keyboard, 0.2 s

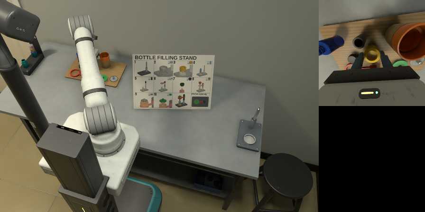R -402 1207 1272, -1 100 0, 96 1 -28, 48. Base. Camera 1246, 1 78 62, 100 -1 0

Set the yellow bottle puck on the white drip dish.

> r24 x7
